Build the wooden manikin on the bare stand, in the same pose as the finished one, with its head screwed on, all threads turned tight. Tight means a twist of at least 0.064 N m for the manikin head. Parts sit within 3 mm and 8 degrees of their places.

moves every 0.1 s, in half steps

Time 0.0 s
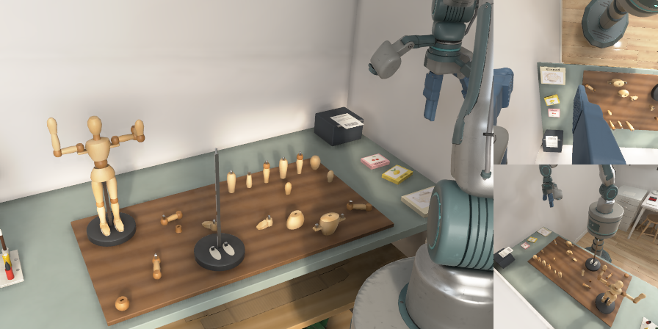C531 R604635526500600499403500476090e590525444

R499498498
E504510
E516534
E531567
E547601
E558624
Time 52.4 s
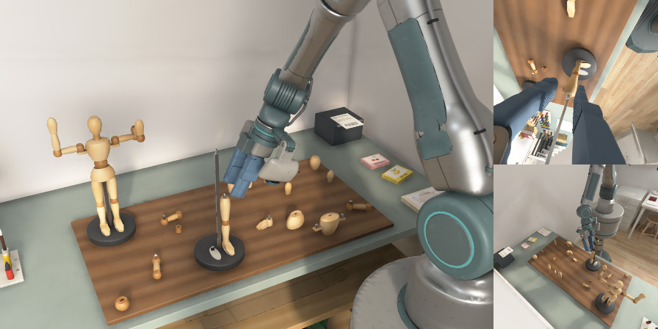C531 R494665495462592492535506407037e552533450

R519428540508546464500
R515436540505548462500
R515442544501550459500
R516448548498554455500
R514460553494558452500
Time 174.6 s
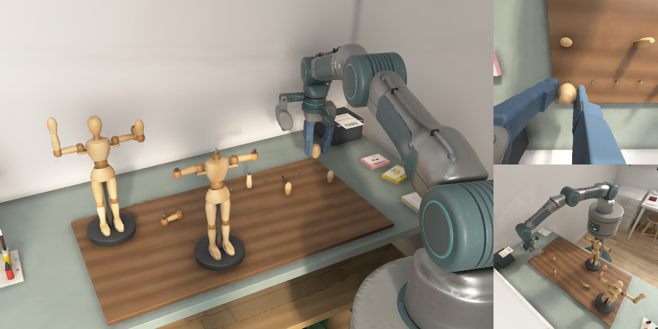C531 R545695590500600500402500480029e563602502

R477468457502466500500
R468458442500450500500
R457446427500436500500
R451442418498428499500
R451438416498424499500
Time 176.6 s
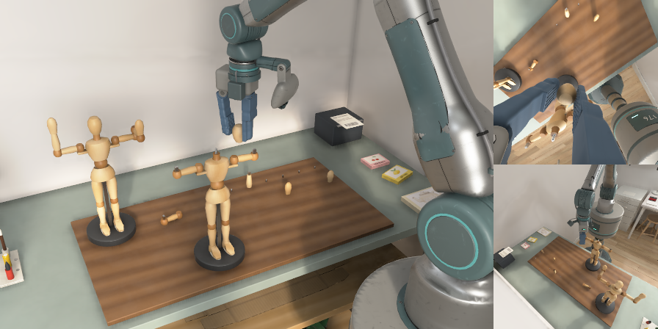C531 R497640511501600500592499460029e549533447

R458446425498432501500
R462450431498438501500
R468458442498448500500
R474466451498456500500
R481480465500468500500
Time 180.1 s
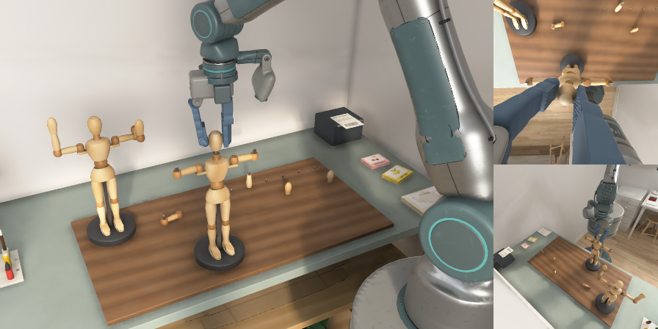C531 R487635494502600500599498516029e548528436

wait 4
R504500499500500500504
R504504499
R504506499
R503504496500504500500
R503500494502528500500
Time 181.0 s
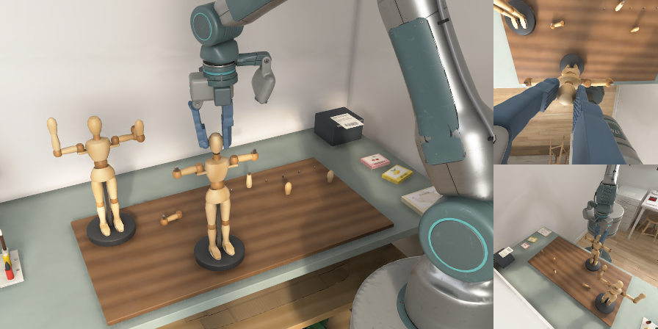C531 R487636494503600500599497515029e547529436

R503500490500560500500
R501500486500592500500
R499500484500612500500
R497500484500622500500
R493500485498624501500
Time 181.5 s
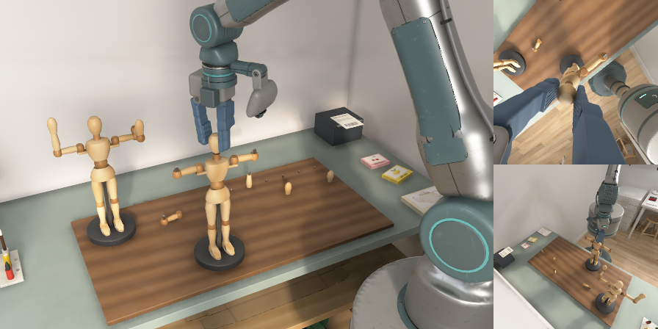C531 R487636491502600499581498441029e547528435

R492500489498626501500
R489500491500626503500
R487500495501626503500
R488500499499626502500
R488500501500624500500
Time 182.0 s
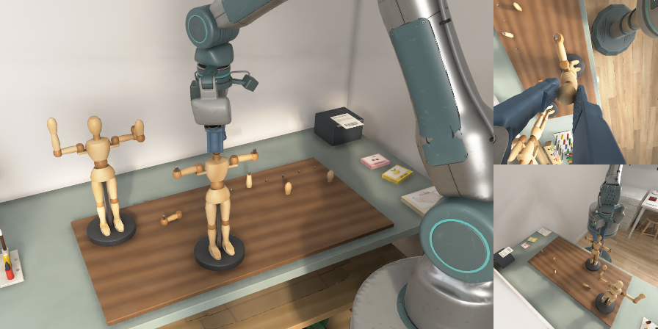C531 R483636490500600499484499401029e547528435

R489500506500624500500
R490500508501624502500
R492500510501626502500
R496500513501626501500
R499500513502624501500
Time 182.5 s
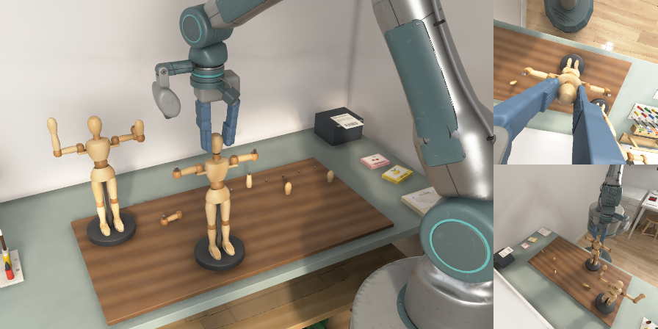C531 R480636492499600500405499469029e545529436

R504500514501624503500
R507500515502626502500
R510500513500626500500
R513500512500624500500
R515500509500624500500
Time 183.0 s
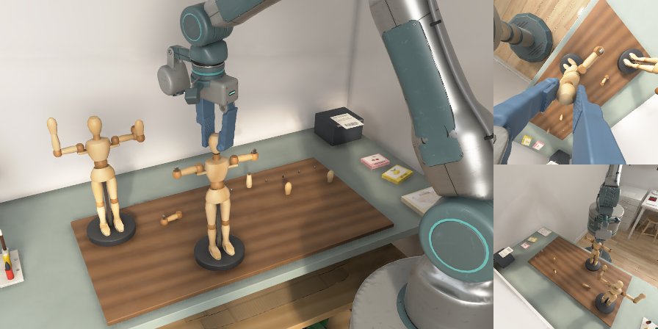C531 R481636496500600502429499570029e544530437

R517500506503624500500
R519500503501626498500
R519500501500622500500
R516500498500606500500
R514500497500582500500
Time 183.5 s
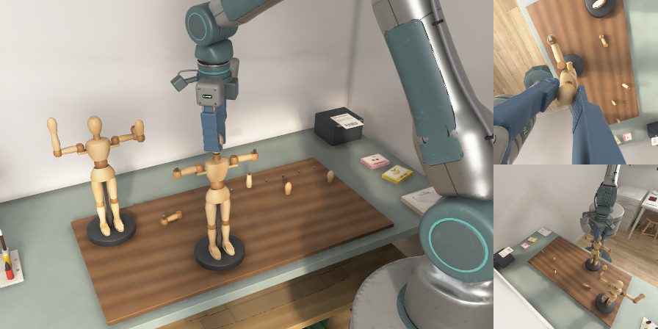C531 R484636497502600502525498597029e545530438

R509500496500548500500
hold
hold
hold
R504500498500500500513
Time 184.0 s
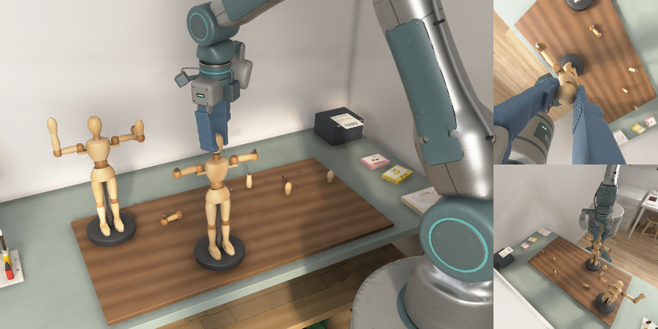C531 R485636497502600502545497589029e546530438

hold
hold
hold
R502496499500484500500
R499496503500456500500
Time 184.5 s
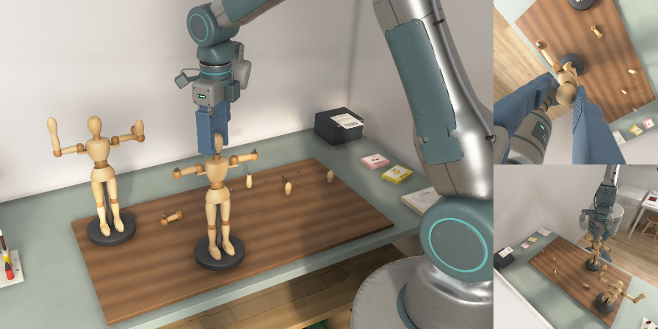C531 R485636497502600502539497592042e546530438

R494496505500424500500
R489496504500400500500
R485498499500384500500
R484498494500380500500
R486496491500378500500
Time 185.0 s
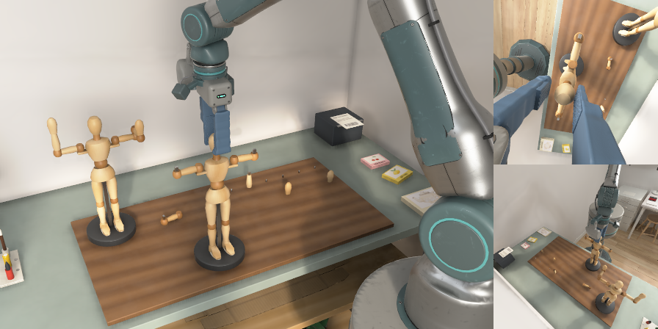C531 R481636497501600502450499586042e544531438

R489496486500378500500
R491496481500378500500
R496498480500378500500
R498496480500378500500
R503498480498380501500
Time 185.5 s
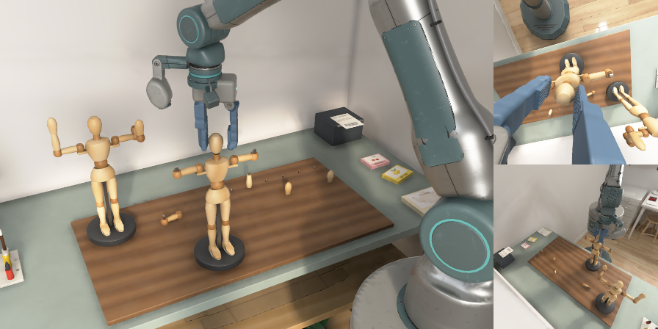C531 R479636493499600502400499496042e544530437

R507498479498380500500
R511498481500378500500
R514496484500378500500
R519496486500378500500
R520498489499380499500
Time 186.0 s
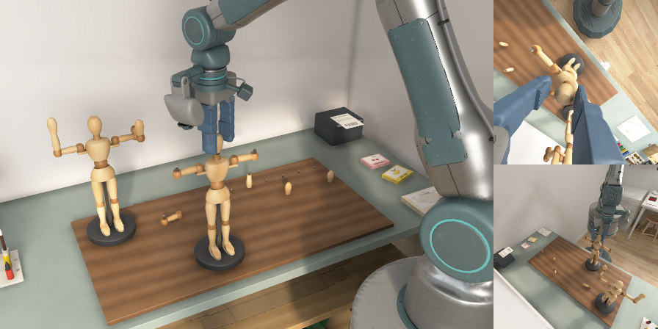C531 R482636489499600500455499411042e546528435

R520498494499380498500
R521498498499378498500
R523496503500378500500
R522496505500378500500
R519496507500378500500
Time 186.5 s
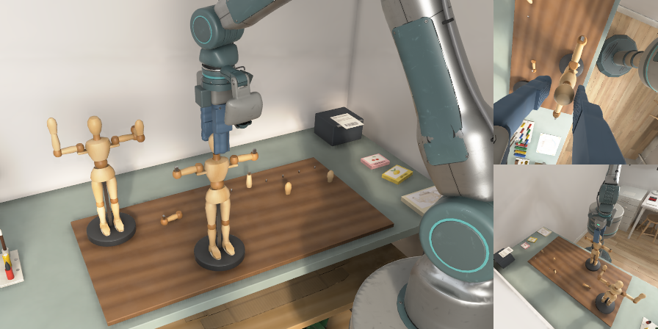C531 R487636490501600498557498418042e548528434

R515498510501378498500
R514498515501380498500
R509498516500380500500
R503496516500378500500
R499498515500388500500
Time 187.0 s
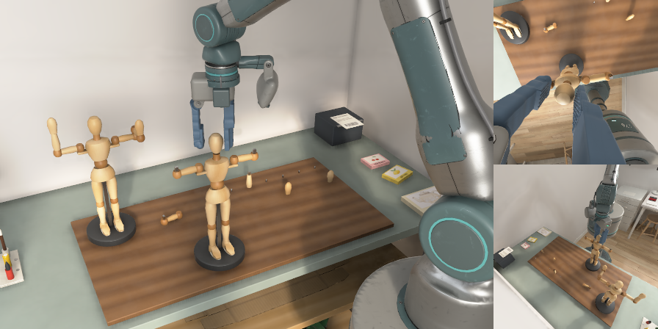C531 R488636494503600500599498510042e548528436

R496498510500408498500
R497498506500438500500
R499496502502470501500
R503496499502492501500
hold
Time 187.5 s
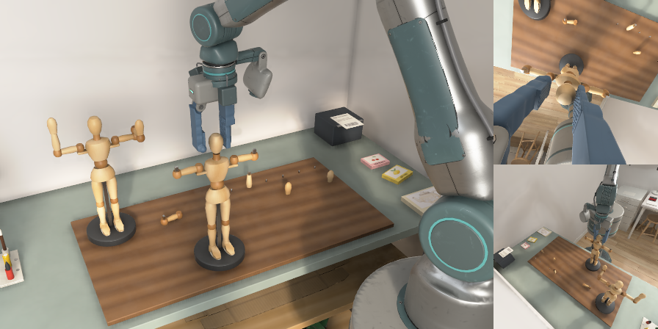C531 R487636495503600501589497546042e547529437

hold
R503498499500500500482
hold
hold
hold
hold
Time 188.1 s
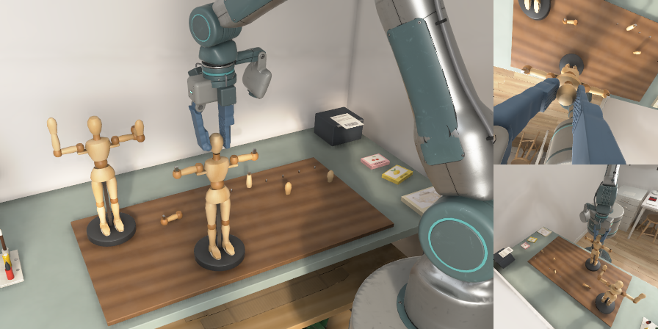C531 R487636495503600501589497546029e547529437

hold
R504496497500516500494
R505496494500542500500
R505496489499574502500
R505496487501600503500
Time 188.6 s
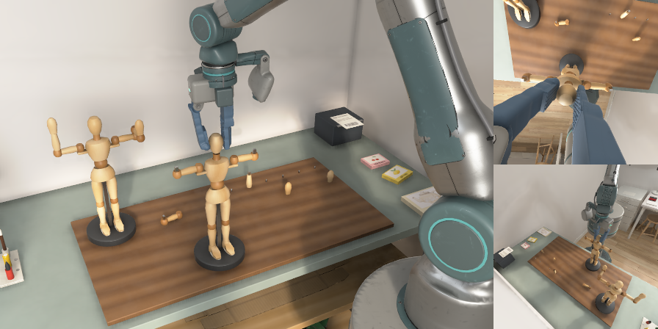C531 R487636494503600500598497520029e547529437

R501496484500616502500
R500496484500622502500
R497496484500622502500
R494496487500622500500
R492496489498622501500
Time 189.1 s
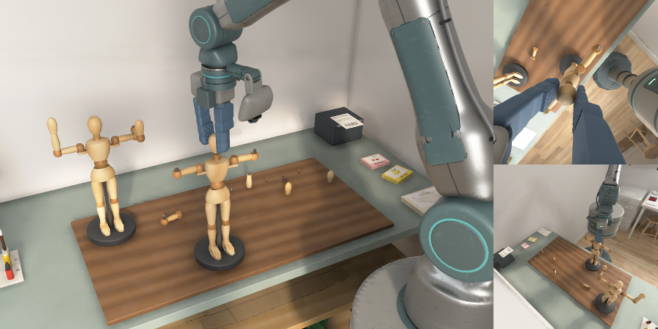C531 R486636491502600499566498425029e547528435

R490496491500622503500
R490496494501622503500
R488496498502620501500
R488496501500620500500
R488498504500622502500
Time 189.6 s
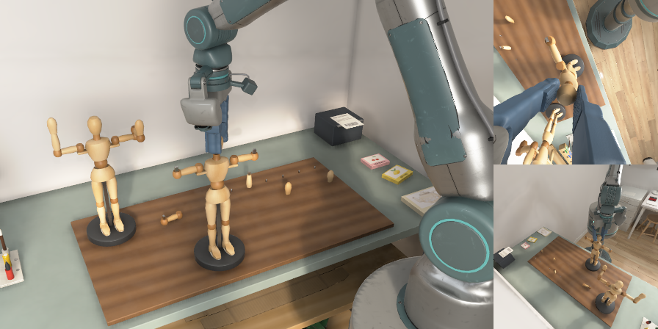C531 R483636490500600498467499406029e546529435

R492498507503622501500
R494498509501622502500
R496498513501622501500
R498498513502622501500
R503498514500622500500
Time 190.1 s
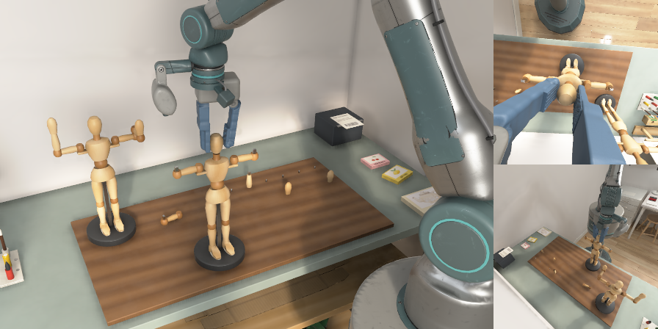C531 R480637493499600501401499485029e545529436

R506496513500622500500
R509498513502622500500
R512498511502620499500
R514496509500620500500
R516496507500622500500
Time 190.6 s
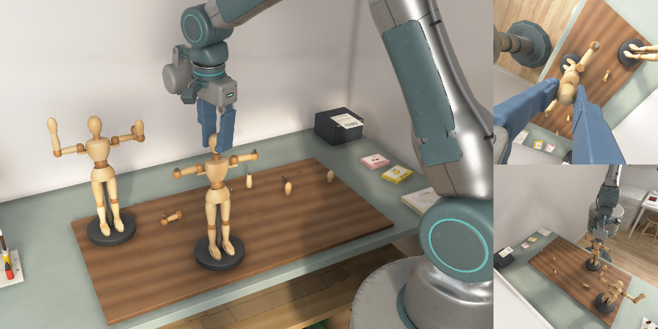C531 R481637496500600502439498579029e545530438

R518496503500622500500
R520496500500622500500
R517496498500610500500
R516496496500592500500
R511496496500562500500
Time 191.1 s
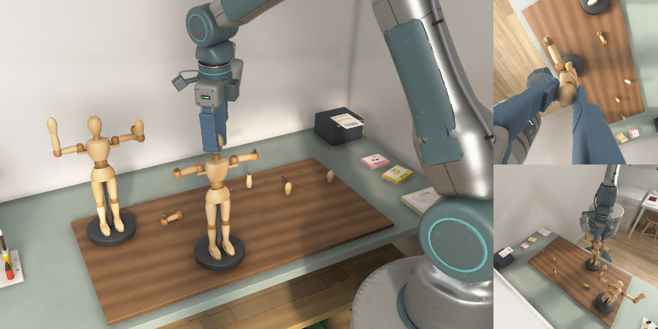C531 R485637497502600502532498595029e546530438

R508496497500530500500
hold
hold
R504496498500500500513
hold
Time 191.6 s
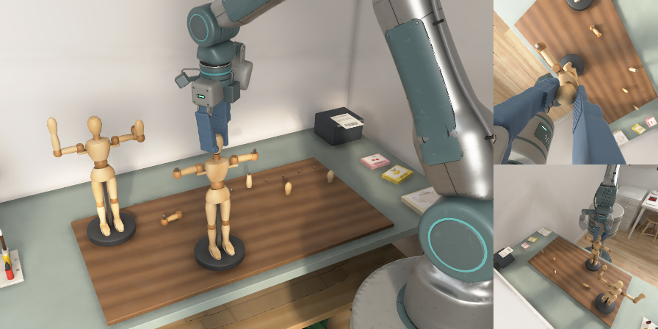C531 R485637497502600502546498589031e546530438

hold
hold
R500498500500494500500
R499498503500472500500
R496498504500444500500
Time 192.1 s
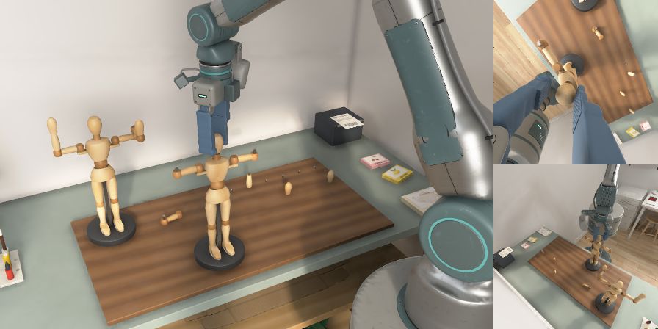C531 R485636497502600502534498594042e546530438

R493498503500414500500
R488498501500394500500
R486498498502386500500
R485496493502384500500
R487496488500384500500
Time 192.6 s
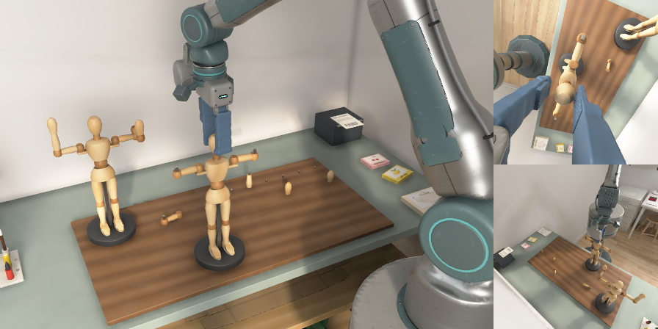C531 R481637497501600503444498583042e544531438

R490496485500382500500
R493498484500382500500
R495496481500384500500
R499496480498384501500
R503498481498384501500
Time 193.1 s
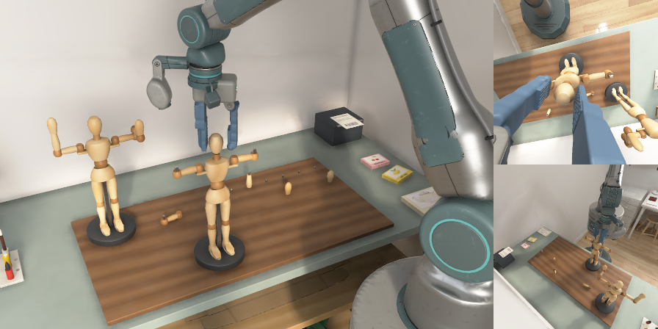C531 R479636493499600501400499494042e544530436

R509498482500384500500
R511498481500384500500
R515496484500382500500
R516496486498382499500
R518496490499384499500
